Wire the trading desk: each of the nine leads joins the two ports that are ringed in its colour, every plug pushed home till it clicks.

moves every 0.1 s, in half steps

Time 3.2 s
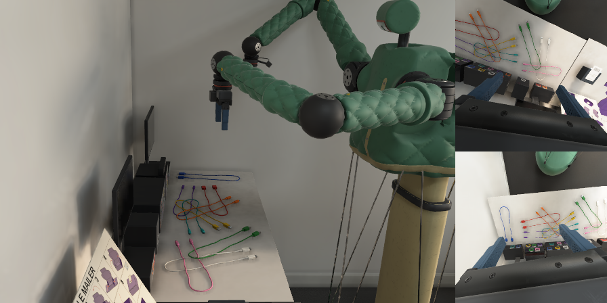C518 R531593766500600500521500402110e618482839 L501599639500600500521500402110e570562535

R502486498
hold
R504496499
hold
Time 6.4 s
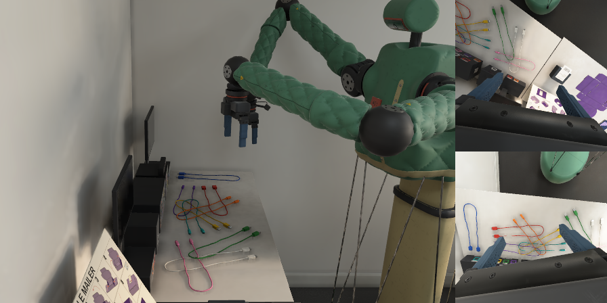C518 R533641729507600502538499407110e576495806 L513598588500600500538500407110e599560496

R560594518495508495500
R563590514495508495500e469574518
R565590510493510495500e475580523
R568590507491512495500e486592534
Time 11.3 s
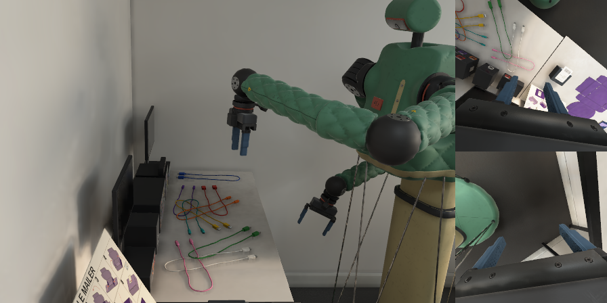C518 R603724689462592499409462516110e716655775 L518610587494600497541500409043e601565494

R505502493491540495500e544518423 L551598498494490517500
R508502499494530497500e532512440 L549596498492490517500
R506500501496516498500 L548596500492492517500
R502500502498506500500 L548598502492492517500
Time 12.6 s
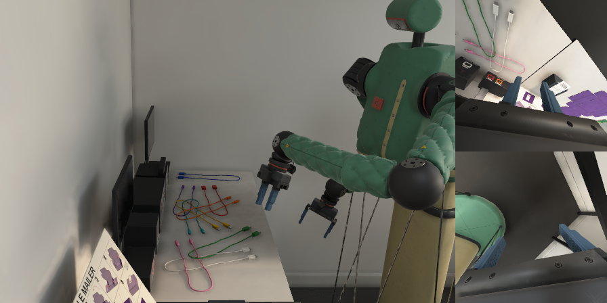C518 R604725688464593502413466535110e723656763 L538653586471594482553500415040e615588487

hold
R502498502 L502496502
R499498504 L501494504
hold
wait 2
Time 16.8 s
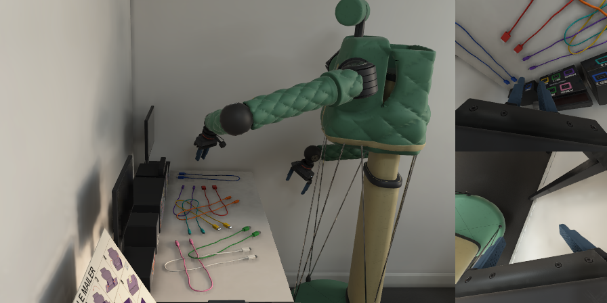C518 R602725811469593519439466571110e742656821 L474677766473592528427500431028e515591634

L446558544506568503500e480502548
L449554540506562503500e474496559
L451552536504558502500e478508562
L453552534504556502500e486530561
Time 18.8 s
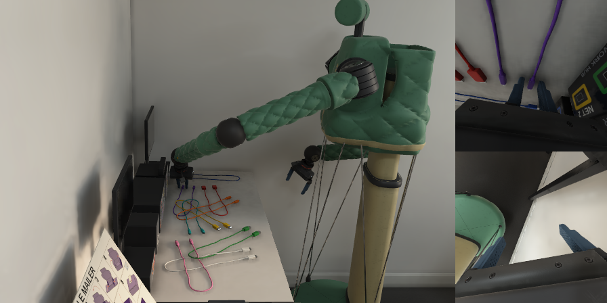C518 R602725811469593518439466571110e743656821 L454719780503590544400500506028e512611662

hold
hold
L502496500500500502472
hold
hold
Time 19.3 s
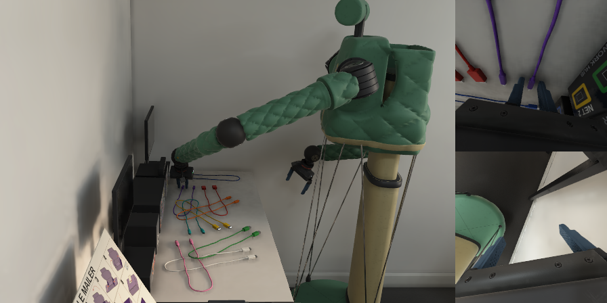C518 R602725811469593518439466571110e742656821 L454719780502590544400500506019e512611662

hold
hold
hold
L504484499
L508458499500498500500
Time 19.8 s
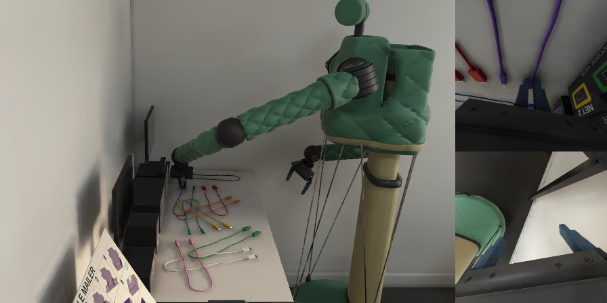C518 R602725811469593518439466571110e742656821 L455718780502590544400500506011e512610661

L511436495500490500500
L512428485500478498500e490450465
L507438475500462498500
L498458466500448500500
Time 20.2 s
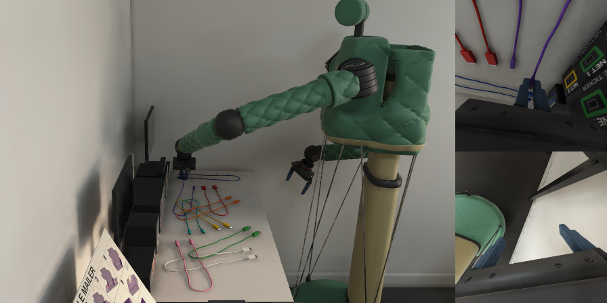C518 R602725811469593518439466571110e743656821 L456706778497590544400500493011e511600653

L495480459500440500500
L491484457500436500500
L492486455500434500500
L491482457500434500500
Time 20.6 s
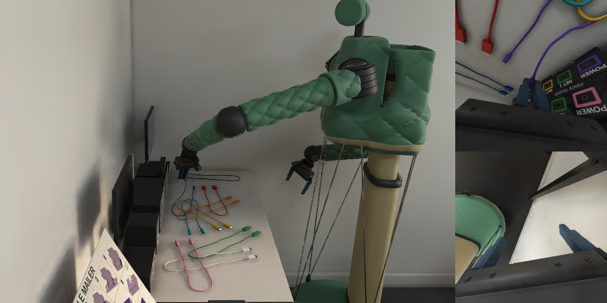C518 R602725811469593518439466571110e742656821 L454701768476590537416500445011e512597644

L493482457500436500500e515518476
L493482457500436500500e512518483
L491484459500436500500e511520489
L493484459500434500500e508522497
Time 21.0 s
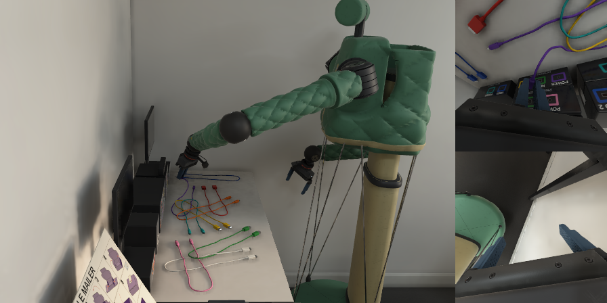C518 R602725811469593518439466571110e742656821 L452698758462590521451500413011e516600639

L491482459500434502500e506520503
L493484457498436500500e506518503
L495486463498444500500e503516506
L496488471500458500500e501512508
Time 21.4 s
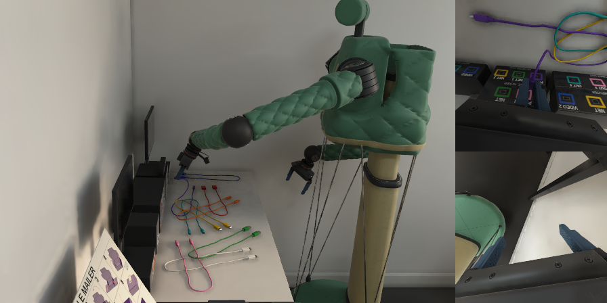C518 R602725811469593518439466571110e742656821 L450695749456590502495500400011e517604638

L498490484500474500500e499506506
L501494492
hold
hold
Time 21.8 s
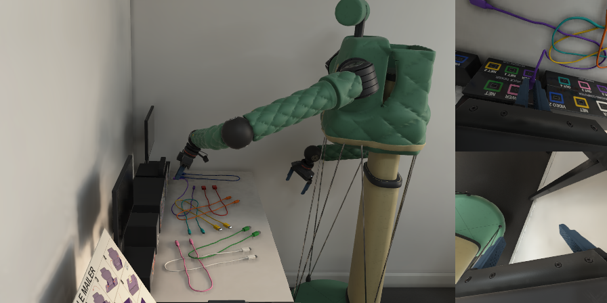C518 R602725811469593518439466571110e742656821 L450695747457590497507500400011e517604638

hold
hold
hold
L502498502
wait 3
L500522502500498502500
L496552501
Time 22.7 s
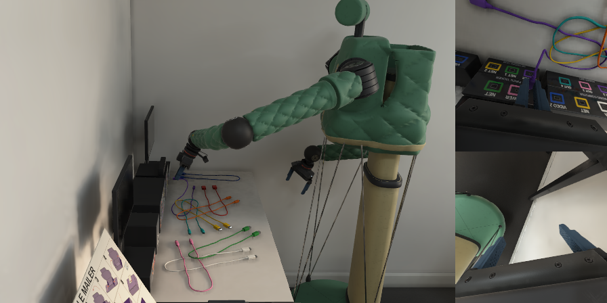C518 R602725811469593518439466571110e742656821 L449696747456590497507500400011e518606639

L494572501499500504500e505538525
L490570501e505534525
L484550498e503526523
L476524497502500502500e500514516
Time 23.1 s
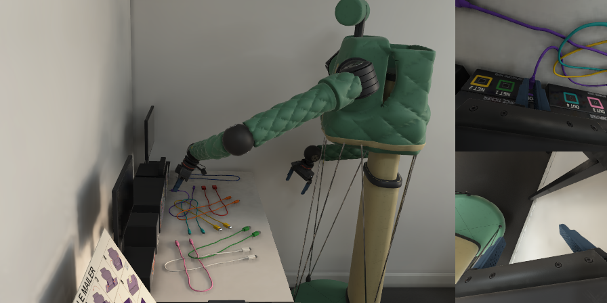C518 R602725811469593518439466571110e742656821 L447711747455589496507499400011e519613644

L476506499
L482500500
L484496500
L480496499
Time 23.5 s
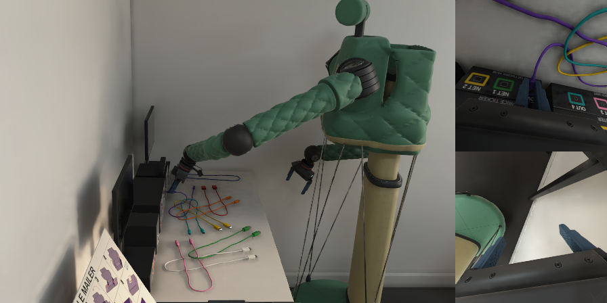C518 R602725811469593518439466571110e742656821 L443712747455589497507500400011e518613645

L478496499500500502500
L476496499
L482496500
L484496500
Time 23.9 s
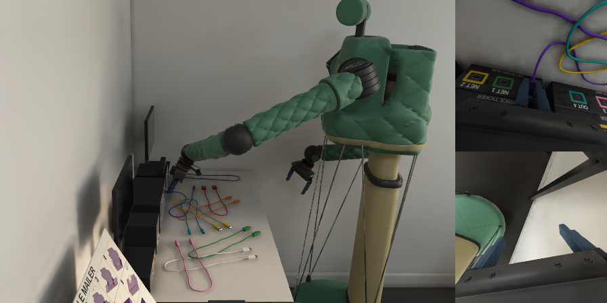C518 R602725811469593518439466571110e742657821 L442712747456590496508500400011e518613646

L492496501
L502496500
hold
hold
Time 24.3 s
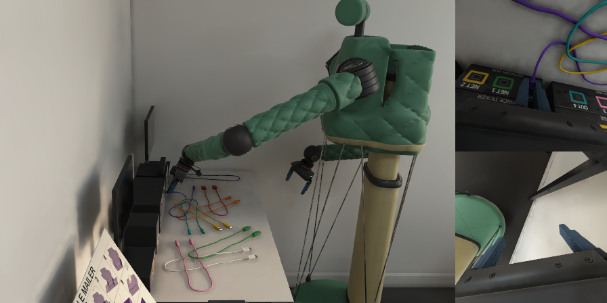C518 R602725811469593518439466571110e742657821 L442712747455589497507500400011e518613645

L502496502
hold
L502496502500500502517
hold
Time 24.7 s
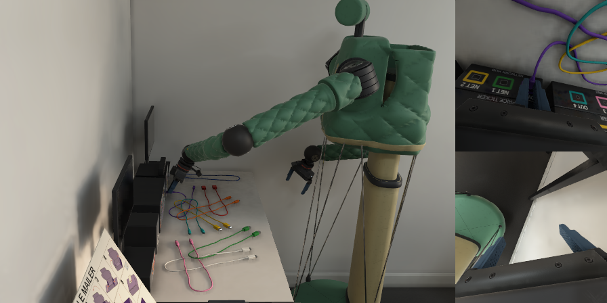C518 R602725811469593518439466571110e742656821 L442712747455589496508500400011e518614645

hold
hold
L506492501
L516474500e497486494
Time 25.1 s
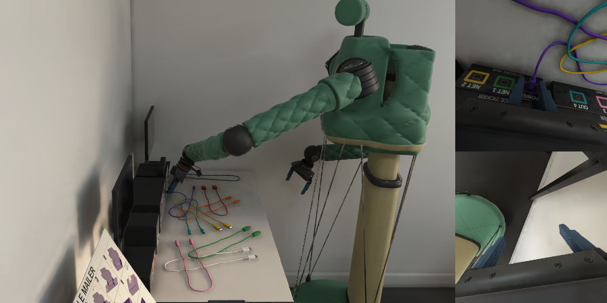C518 R602725811469593518439466571110e742656821 L442712747454589496508500400028e518613645

L528448502e496474481
L540422503500502500500e496464471
L547414508500508500500e496460469
L544436522500528500500
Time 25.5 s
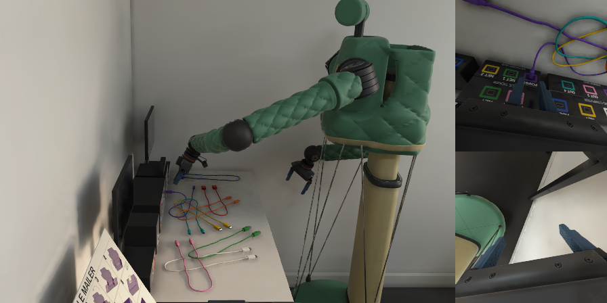C518 R602725811469593518439466571110e743656821 L449698748454589498505500400028e518606639

L535466539500550498500
L528490546498562498500
L523496545500566500500e492476499
L526500548500568500500e487470506
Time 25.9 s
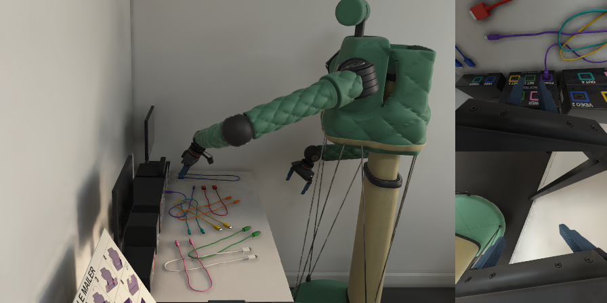C518 R602725811469593518439466571110e742656821 L456694756457589516464500407028e517601636

L528498548500568498500e484468512
L528498548500566498500e484470518
L526500546500564500500e481470526
L526500546500566500500
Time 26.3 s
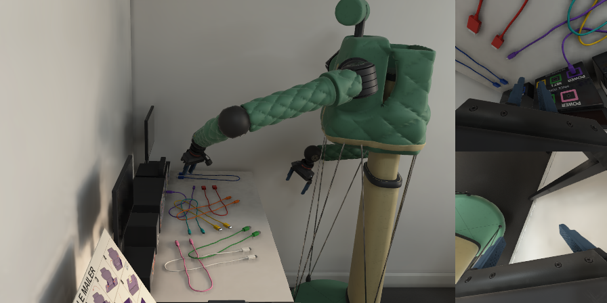C518 R602725811469593519439466571110e742656821 L461695767471589534423500436028e514593639

L525498545500566500500
L526498548500566500500
L525504543498564500500
L523524539498556500500
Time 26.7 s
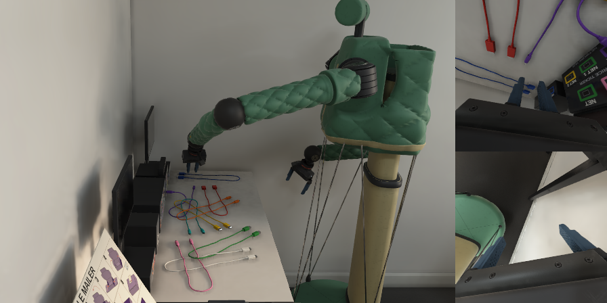C518 R602725811469593518439466571110e742656821 L466696776491590544402500479028e510589647

L519544529500544500500
L512554516500526500500e502544532
L505550505500510500500e503536525
L504530501
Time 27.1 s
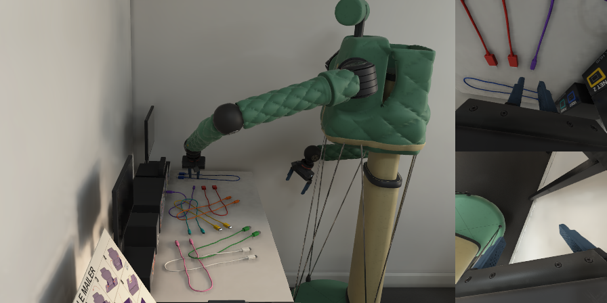C518 R602725811469593518439466571110e742656821 L468706781501590544400500501028e509596654

hold
hold
hold
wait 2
L500498498
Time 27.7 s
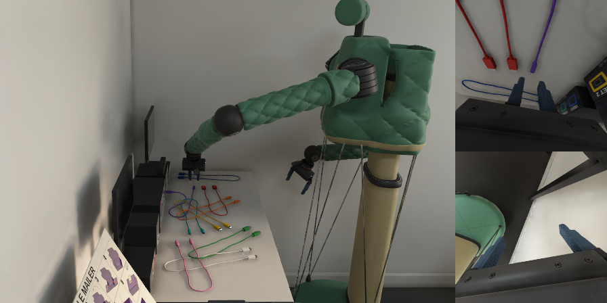C518 R602725811469593518439466571110e742656821 L469708780500590544400500501028e510597654

hold
hold
hold
L502518498
